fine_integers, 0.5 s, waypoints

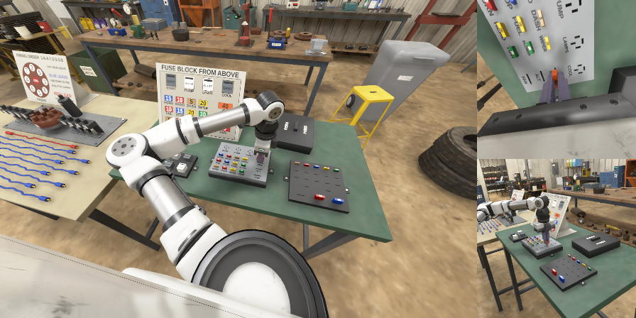R 648 25 73, 1 0 -100, 100 -1 1, 8. Base. Camera 245 17 541, 62 15 -77, 23 -97 0
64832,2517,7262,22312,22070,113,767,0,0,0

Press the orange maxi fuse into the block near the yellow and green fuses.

64851,2376,6909,22292,22062,107,0,-1,-3,1
